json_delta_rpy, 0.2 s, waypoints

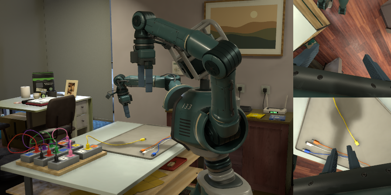R 240 -666 185, -19 -1 -98, 8 -100 -1, 24. L 305 178 471, 0 0 -100, 0 100 0, 110. Base. Camera 533 1310 633, -20 -96 -17, -98 20 -1

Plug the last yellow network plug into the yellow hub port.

{"right": {"position": {"x": -26.4, "y": -25.8, "z": -24.3}, "rotation": {"roll": -1.0, "pitch": 6.7, "yaw": 6.5}}, "left": {"position": {"x": 0.3, "y": -0.1, "z": 0.1}}, "base": {"forward": -0.1, "left": 0.0, "turn_left": 0.0}}
